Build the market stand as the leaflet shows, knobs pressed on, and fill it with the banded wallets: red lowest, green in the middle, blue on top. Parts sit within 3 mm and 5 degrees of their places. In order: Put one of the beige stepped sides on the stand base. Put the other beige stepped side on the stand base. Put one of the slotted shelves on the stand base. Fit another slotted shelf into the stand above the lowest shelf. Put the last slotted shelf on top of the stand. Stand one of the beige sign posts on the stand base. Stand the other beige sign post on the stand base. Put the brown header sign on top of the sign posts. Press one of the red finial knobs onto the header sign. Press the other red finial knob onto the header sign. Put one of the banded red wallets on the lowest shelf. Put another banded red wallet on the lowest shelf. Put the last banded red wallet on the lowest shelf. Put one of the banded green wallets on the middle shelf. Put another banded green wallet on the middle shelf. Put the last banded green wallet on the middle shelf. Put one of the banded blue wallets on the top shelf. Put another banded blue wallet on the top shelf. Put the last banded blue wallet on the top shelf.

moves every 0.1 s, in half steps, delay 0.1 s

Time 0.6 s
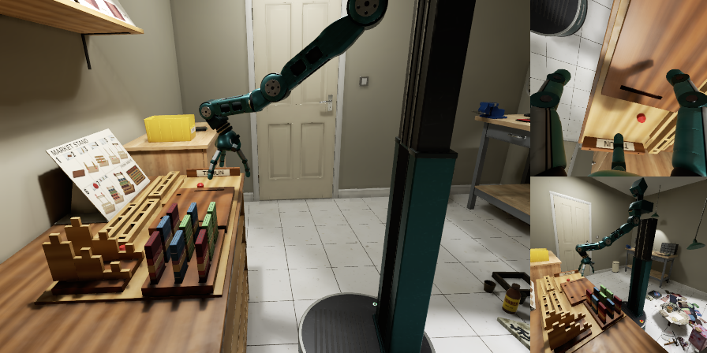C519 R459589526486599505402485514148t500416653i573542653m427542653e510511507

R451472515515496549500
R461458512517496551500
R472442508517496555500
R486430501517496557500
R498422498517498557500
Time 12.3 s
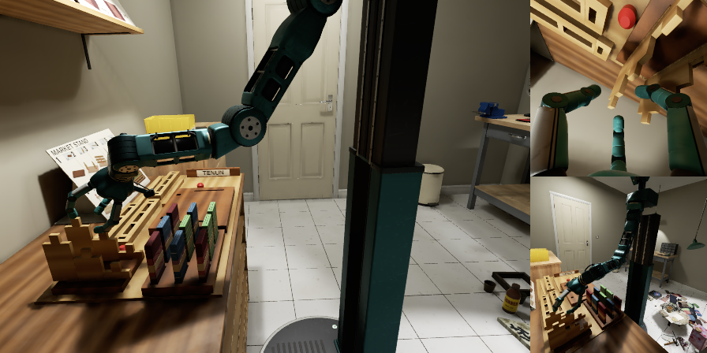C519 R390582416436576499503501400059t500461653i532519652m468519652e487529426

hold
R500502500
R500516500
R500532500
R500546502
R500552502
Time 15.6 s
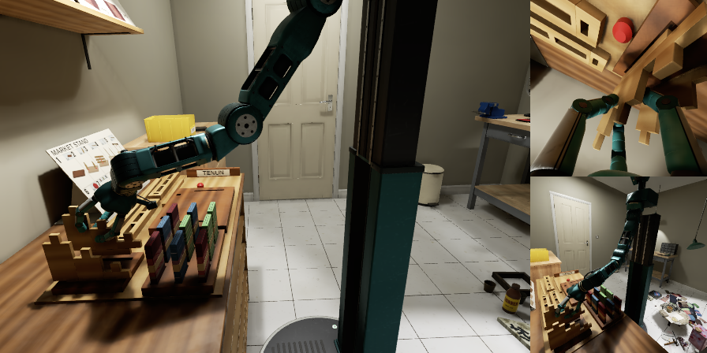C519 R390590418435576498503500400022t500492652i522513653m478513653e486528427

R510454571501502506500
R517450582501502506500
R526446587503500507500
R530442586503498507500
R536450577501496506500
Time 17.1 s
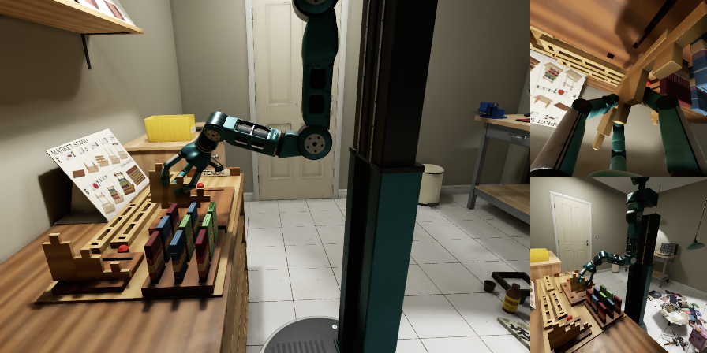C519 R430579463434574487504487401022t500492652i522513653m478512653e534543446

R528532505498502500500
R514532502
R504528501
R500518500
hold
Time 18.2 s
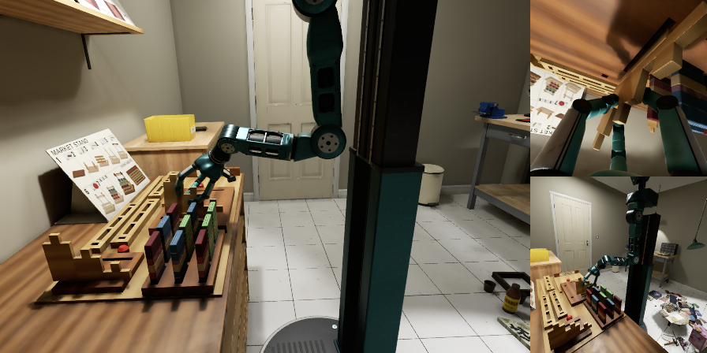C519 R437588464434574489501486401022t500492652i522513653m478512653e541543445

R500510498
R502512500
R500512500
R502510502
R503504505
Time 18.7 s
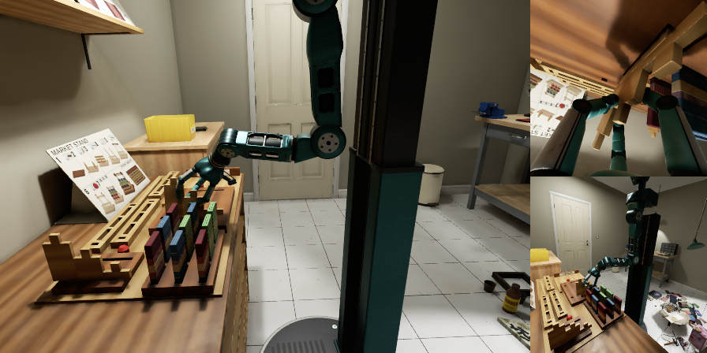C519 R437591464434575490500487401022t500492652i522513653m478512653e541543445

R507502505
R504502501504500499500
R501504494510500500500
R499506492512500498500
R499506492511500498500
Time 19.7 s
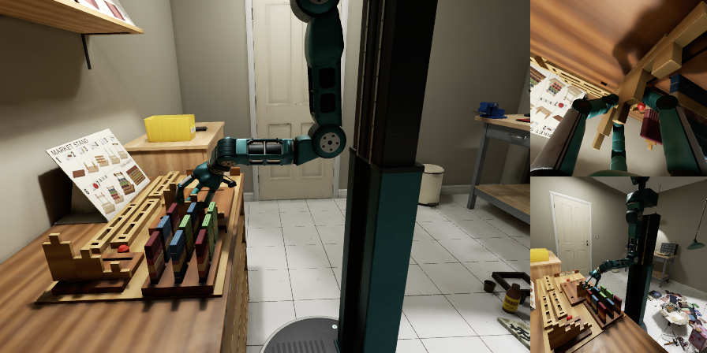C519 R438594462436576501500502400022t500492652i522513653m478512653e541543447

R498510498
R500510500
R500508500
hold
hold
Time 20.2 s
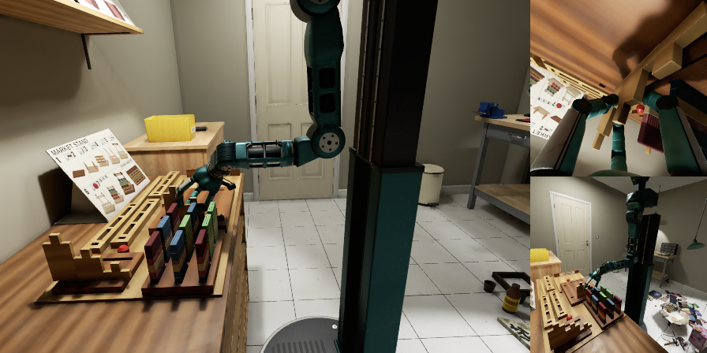C519 R438596461436576502500503400022t500492652i522513653m478512653e540543447

Rt500495498i509505500m491505500
Rt500492499i508505500m493504499
Rt500492498i508505499m493504498
Rt500492498i509505500m491505500
Rt500488500i506503500
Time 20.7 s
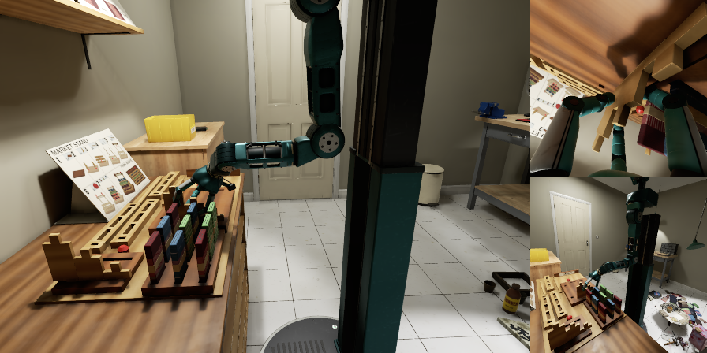C519 R437596461436577502501503400039t500484650i529517653m472516652e540543447

Rt500484502i503502500m496502501
Rt500482503
Rt500488502
hold
hold
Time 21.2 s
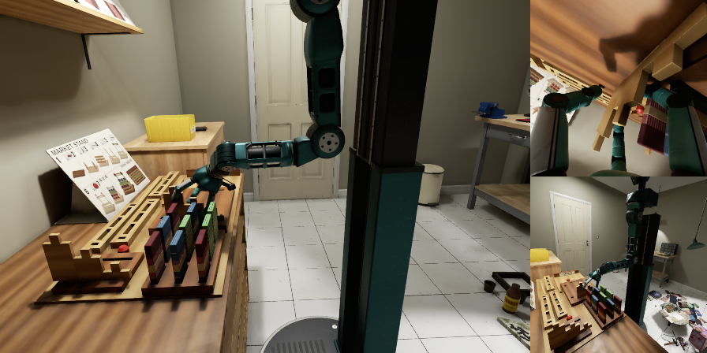C519 R438596461436577502501503400061t500462653i534520653m466519653e540543447

hold
R500476500
R500452500
R500432498
R496424497
R486424488502500498500
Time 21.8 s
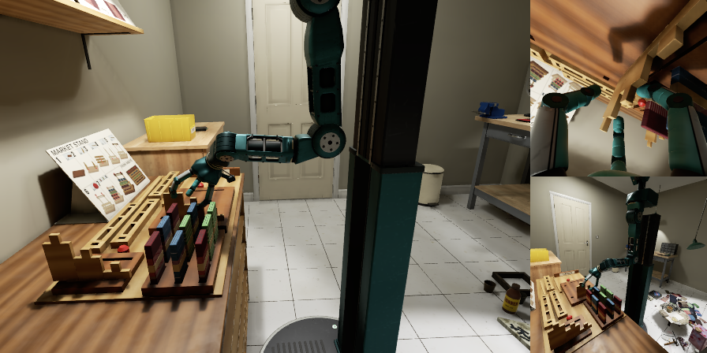C519 R438587461436577502500503400061t500461653i534520653m466519653e541543447

R470430475
R449434455501500496500
R434440436501500494500
R426450419499500492500
R426460409497500491500
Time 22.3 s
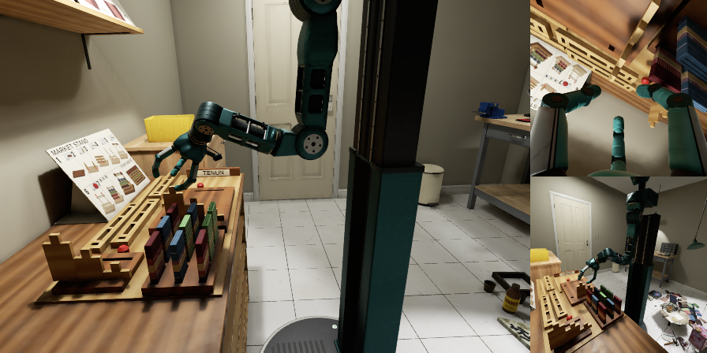C519 R428568452438578503500505400061t500461653i534520653m466519653e525543445

R429464403497498491500
R433466402497498491500
R433464402497498491500
R433460402497498491500
R435458404497498491500
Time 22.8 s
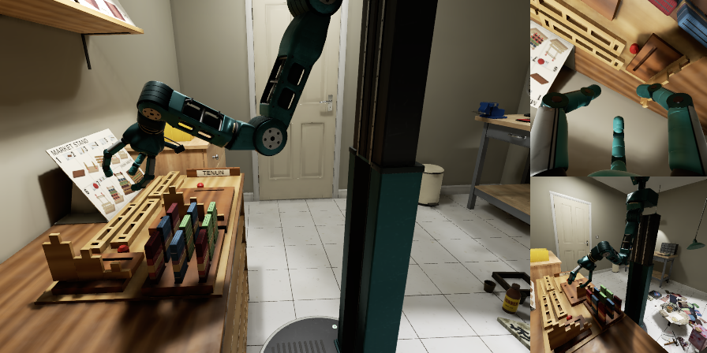C519 R409558426444583502501503400061t500461653i534520653m466519653e498535432

R439456407497500491500
R447458414497498491500
R456462424497498493500
R465468439497498495500
R475474453497498495500
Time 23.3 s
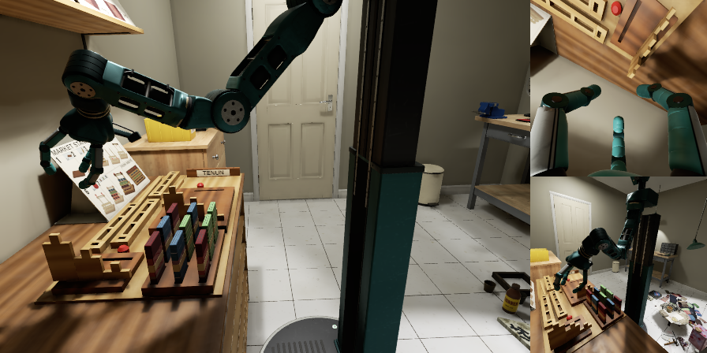C519 R394548402451587500502501400061t500461653i534520653m466519653e477517416

R488486474
hold
R500498500
hold
hold
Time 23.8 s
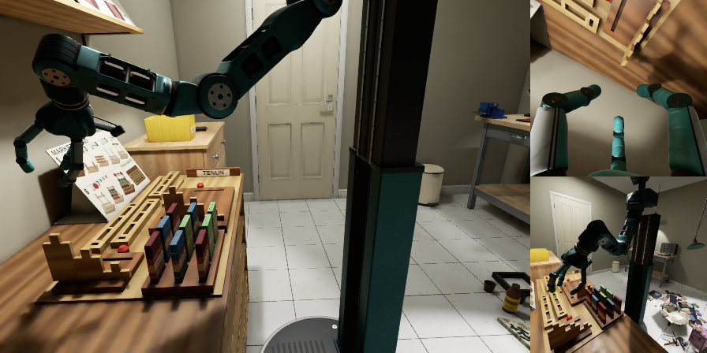C519 R390544395453588498503500400061t500461653i534520653m466519653e473510411

hold
R500504500
R500512500e502514500
R500524500e500528500
R500536500e500540500
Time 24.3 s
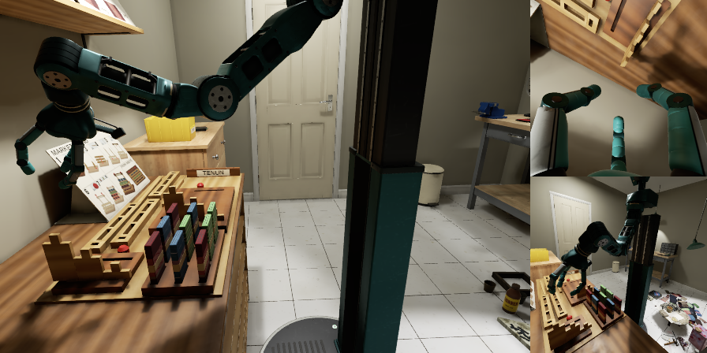C519 R391546396453588498503500400061t500461653i534520653m466519653e473512412

R498546500e502544500
R500556500e504548503
R500554500e504546503
R500546500e502544500
R500542500e500544500
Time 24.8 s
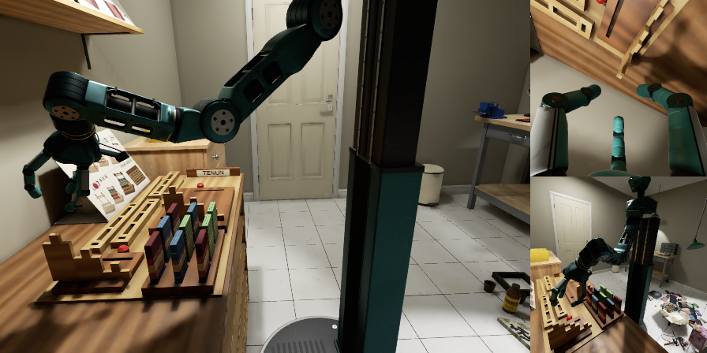C519 R390559395452588498503500400061t500461653i534520653m466519653e473523412

R500544502e500546500
R500546502e502546500
R500544500e502544500
R500542500e502544500
R502540500e500544500
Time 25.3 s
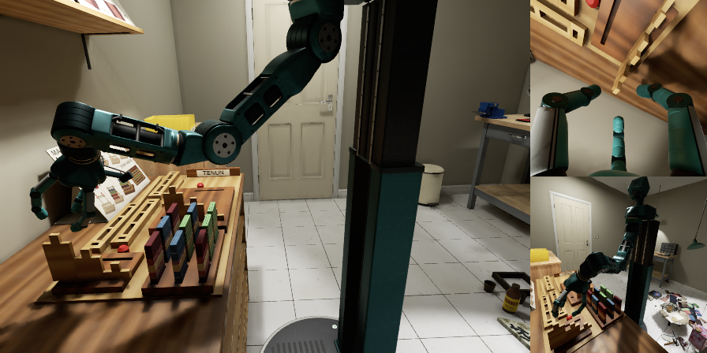C519 R390571396452588498503500400061t500461653i534520653m466519653e473535412

R502542500e500544500
R500544500e500544500
R500538500e500542500
R500524500e498536500
R498510500
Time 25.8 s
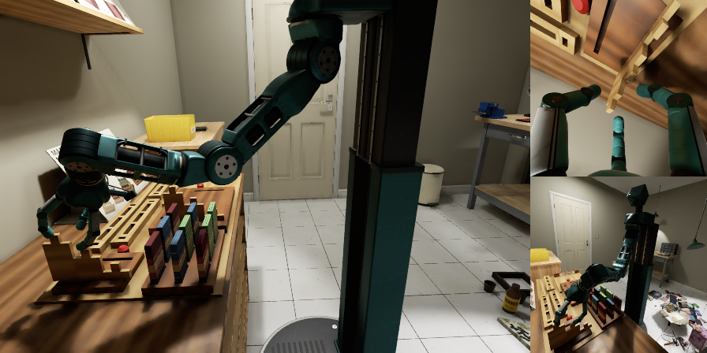C519 R391582396453588498503500400061t500461653i534520653m466519653e473547412

hold
R500500500
hold
hold
R500522500
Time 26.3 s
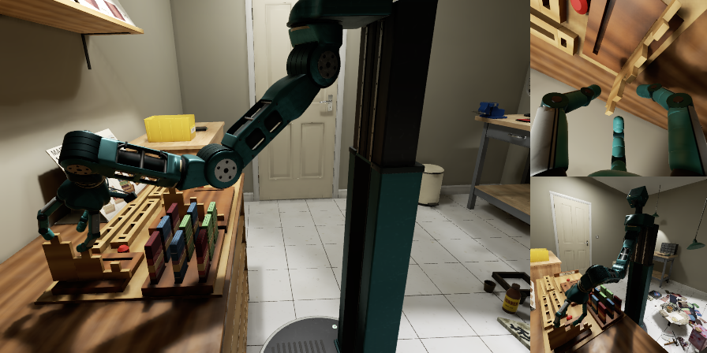C519 R390583396453588498503500400061t500461653i534520653m466519653e473549412

R502546500
R502560500500500502500
R500558500
R502548500
R500534500
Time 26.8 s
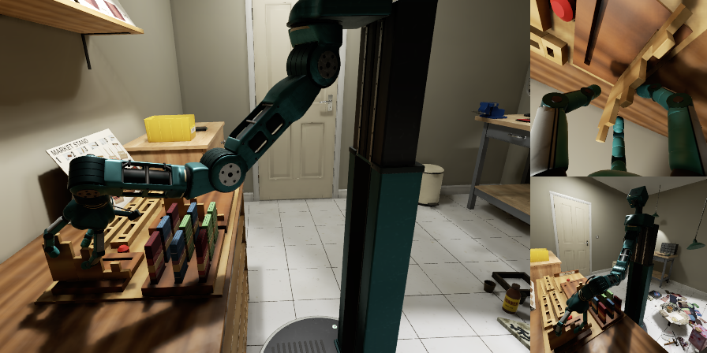C519 R390595396452588498503500400061t500461653i534520653m466519653e475552413

R500520500
hold
hold
hold
Rt500511502i491495500m509495500
Rt500514500
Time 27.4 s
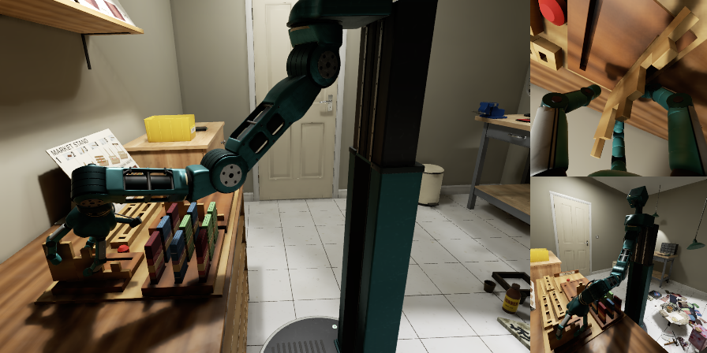C519 R390599396452588498503500400060t500462653i534519653m467519653e475553413

Rt500516498i491495500m509495500
Rt500518496i492496500m507496500
Rt500517496
Rt500516495
Rt500516494
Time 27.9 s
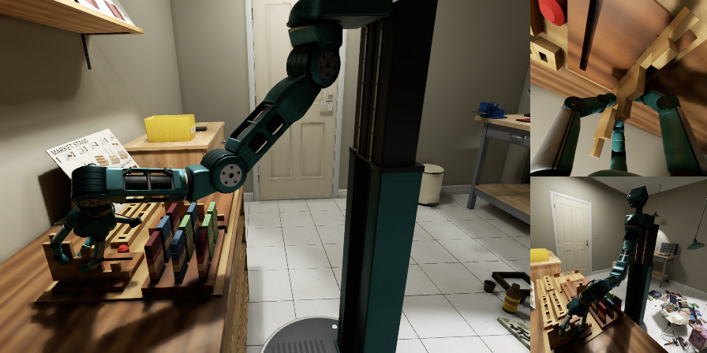C519 R390599396452588498503500400024t500488650i522512653m478513653e475553413

Rt500515495i498499499m503498499
Rt500514495i496498498m505497498
Rt500516493i494497497m506496496
Rt500517492i493496496m508495496
Ri491495496m509495496
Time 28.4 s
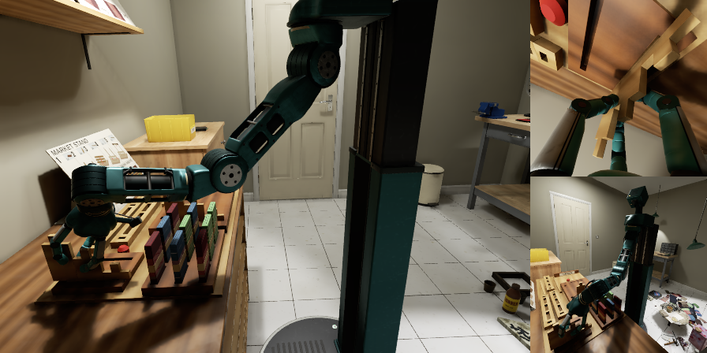C519 R391598396452588498503500400023t500492651i522513653m478513653e475553413

R500496500i490494496m511494495
R500480500
R500460500
R499454508
R497460520
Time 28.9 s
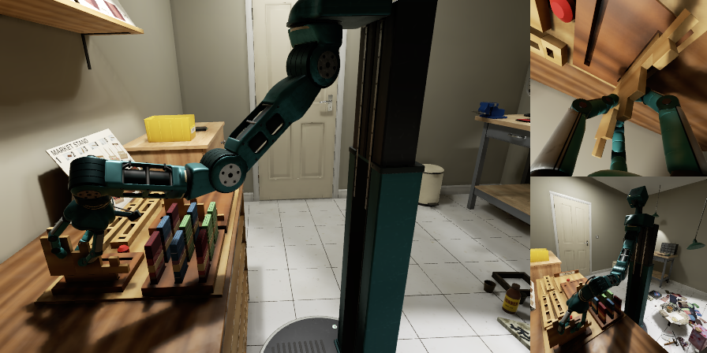C519 R390593396452588498503500400023t500492652i522513653m478513653e475552413

R495472542502500498500
R491480563
R490488585502498498500
R487490599502498498500
R489490612
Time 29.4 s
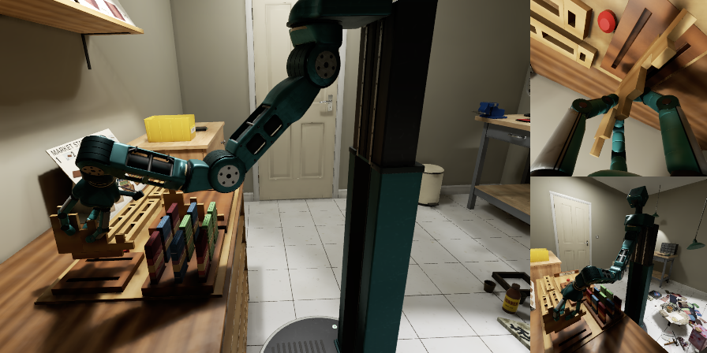C519 R389587412453588499504501400023t500492652i522513653m478513653e474555419

R488486618504500501500
R490484620506498501500
R490480620
R494480621504498503500
R498480619504498503500
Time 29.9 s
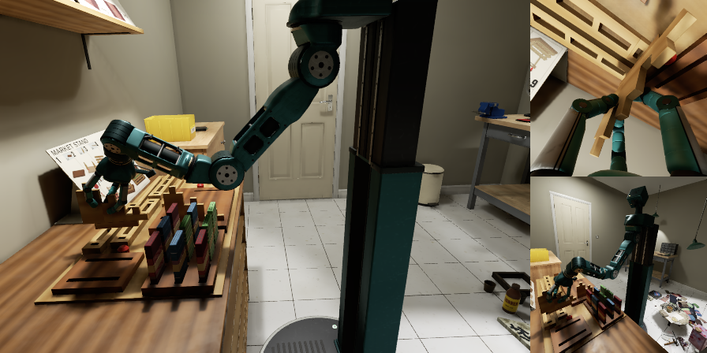C519 R386583444453588501505504400023t500492652i522513653m478513653e474559435

R511482617
R525486618502498502500
R544494613504498503500
R557500607
R567504598504500501500
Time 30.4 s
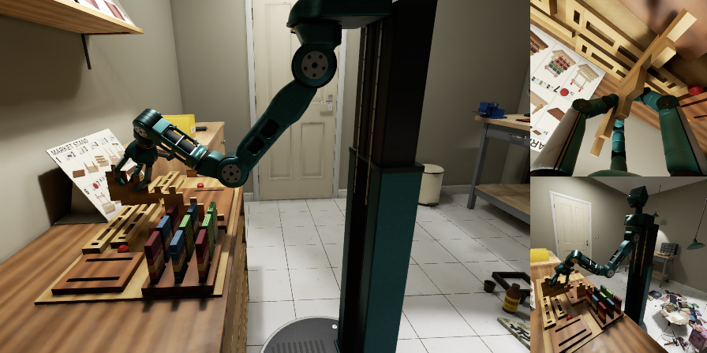C519 R392580475451587502508506400023t500492652i522513653m478513653e477563450

R573504595
R578504592504502501500
R580502592504502501500
R580500590504502501500
R578498590504502501500
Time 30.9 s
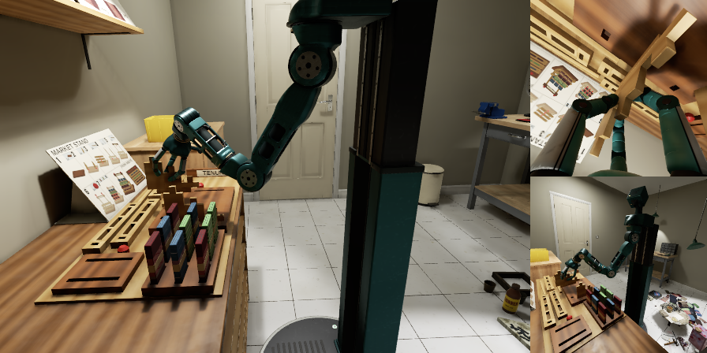C519 R413581501451587504507509401023t500492652i522513653m478513653e491571460

R575498587504504503500
R571498583506504503500
R561502569506504503500
R550508555
R534516538504502501500
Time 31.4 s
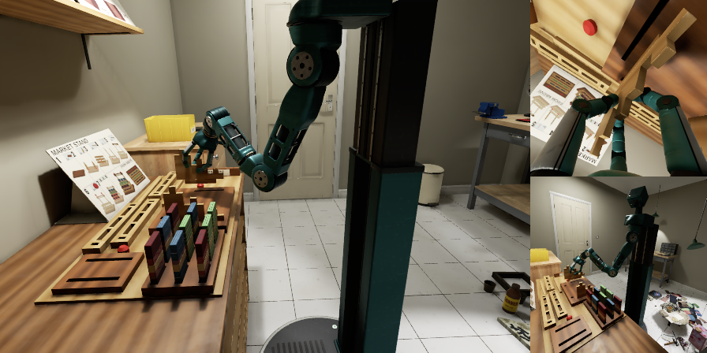C519 R431581522449585509504513401023t500492652i522513653m478513653e502574467

R522526524
R511530510502502500500
R503528505
R500518500
hold
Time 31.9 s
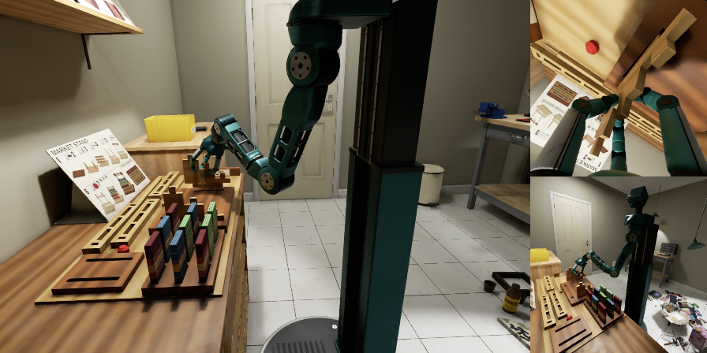C519 R436588527449585511503514401023t500492652i522513653m478513653e508576467

hold
hold
R499500496510506500500
R499500492518510499500
R501504492512508498500
R500506498
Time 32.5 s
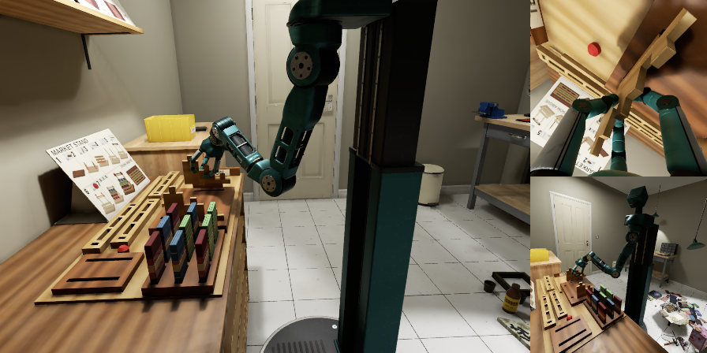C519 R435588526450584518499521402023t500492652i522513653m478513653e509577463

R502512500500500500500
R502512500
R500510500
R503506496
R507504493
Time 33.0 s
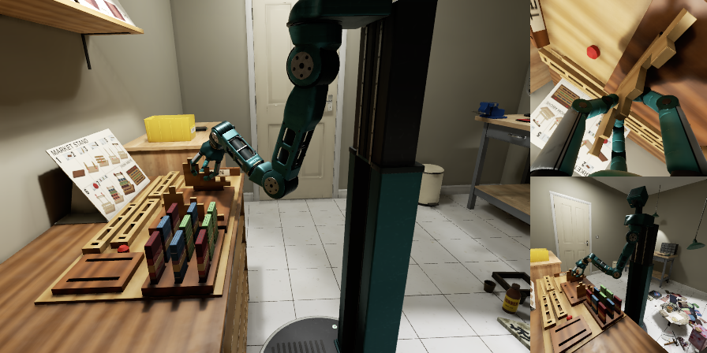C519 R436591526450584520498523403023t500492652i522513653m478513653e510578462

R505502497498500500500
R502502502494500499500
R499504508490500498500
R499506508488500498500
R499506508488500498500
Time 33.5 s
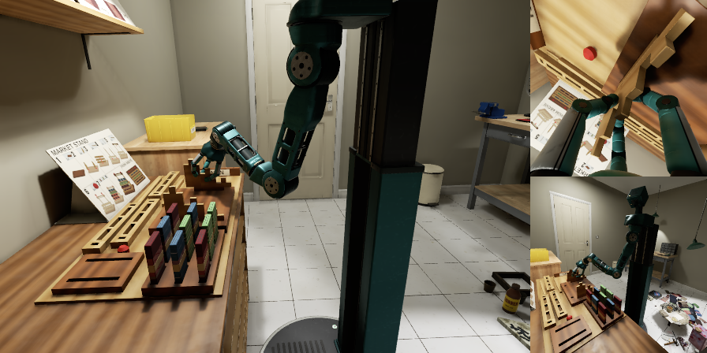C519 R436592526450585517499519402022t500491652i521512653m478513653e510578463

R499504508490500498500
R497506508490500498500
R497506508490502498500
R499508508492502497500
R499510504496500499500
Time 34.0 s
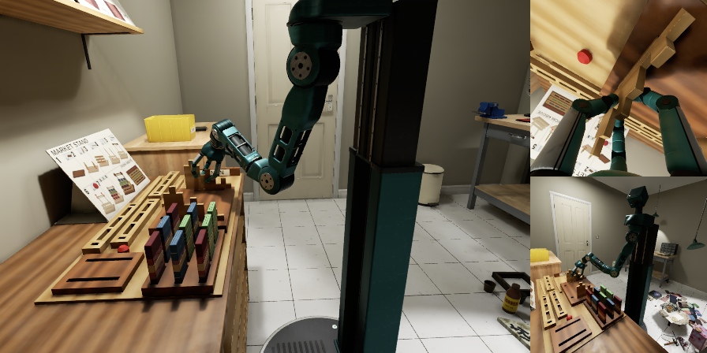C519 R436594528452587509498509400022t500491652i521512653m478513653e507576467

R500510500
R500508498
R500506500
hold
R500502500
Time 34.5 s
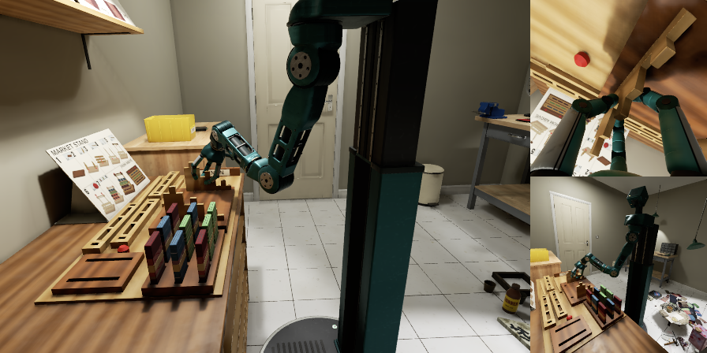C519 R435596528452587507498508400022t500491652i521512653m478513653e507576467

hold
Rt500497498i509505500m491505500
Rt500492499i507504499m493504499
Rt500492498i507504498m494504498
Rt500492498i508505499m492505499
Rt500489500i507504501m493504501
Rt500485502m495503502
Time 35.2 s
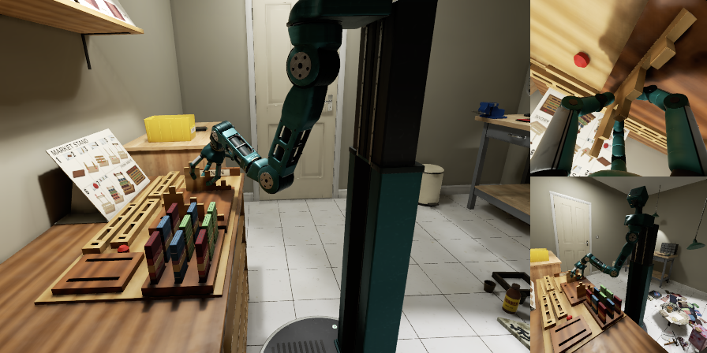C519 R435596528452588507498507400040t500483650i529517651m471517651e507576467

Rt500483502i501501501m499501501
Rt500487501
Rt500493501
hold
hold
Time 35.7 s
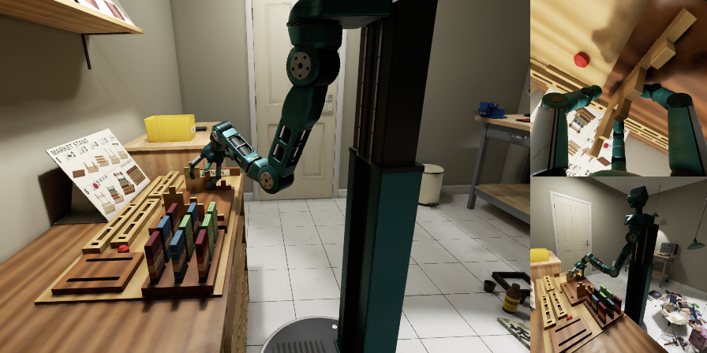C519 R435596528452588507498508400061t500462652i534519653m466520652e507576467

R500478500
R500454500
R500432500
R498418498
R493418493495504507500
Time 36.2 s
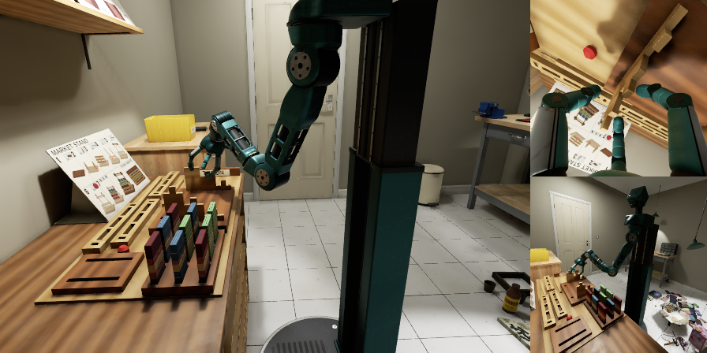C519 R436585528452587508498508400061t500461653i533519653m466520652e504574470

R488426488491510515500
R483442483488514522500
R473456479483518530500
R467470476478522535500
R464476476475526538500
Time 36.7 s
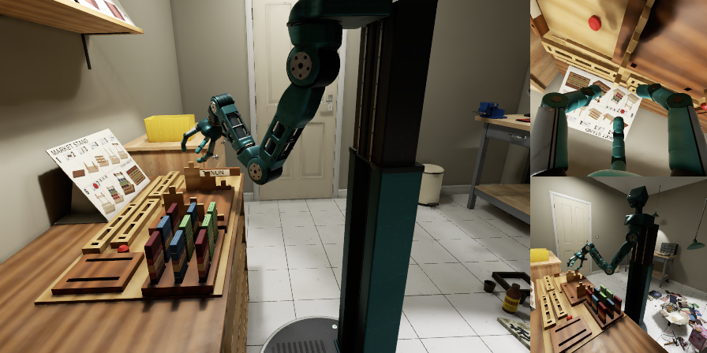C519 R430568524437577506485495401061t500461653i533519653m466520652e499571474

R463484478473528542500
R463488480471528542500
R463492480471528542500
R465496480469528541500
R466498482465528541500
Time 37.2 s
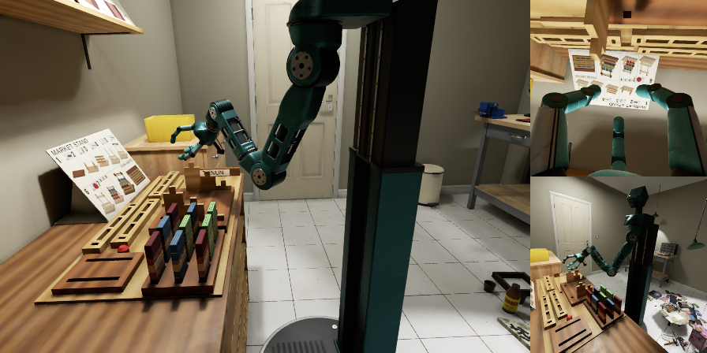C519 R419564518414550509469462413061t500461653i533519653m466520652e501573469

R468500483463528538500
R470502483463528536500
R468504483462528534500
R470510483460528534500
R472514483458528532500
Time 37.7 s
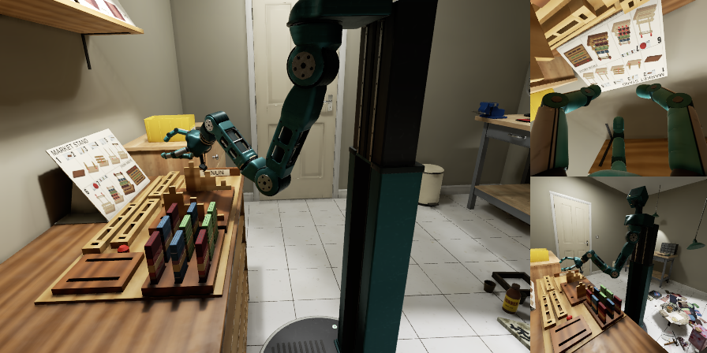C519 R410564514405523521469425442061t500461653i533519653m466520652e505576463

R475518482457528529500
R475520482457530527500
R474524484455530525500
R476528484455530525500
R478530484456530523500
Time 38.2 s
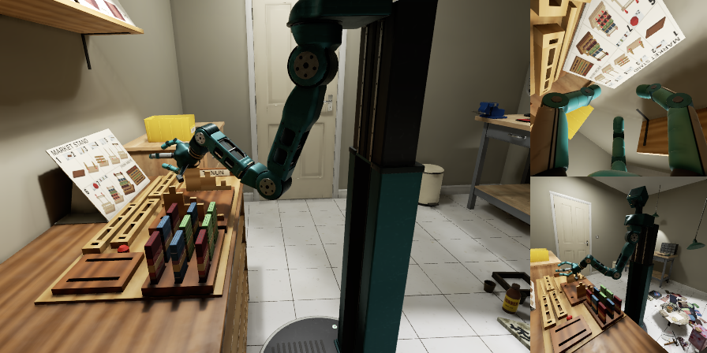C519 R403569510409511541482403484061t500461653i533519653m466520652e505577459

R478532484454530521500
R480532487454532521500
R482536485454534519500
R482536485454534519500
R482536485455534517500
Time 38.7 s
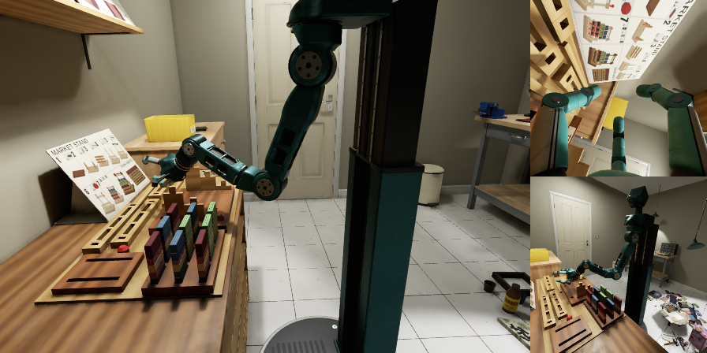C519 R398578506423516561503404528061t500461653i533519653m466520652e502577456

R484534485457534517500
R485532483455534515500
R483530483455536515500
R483530481455536515500
R483528479455536515500
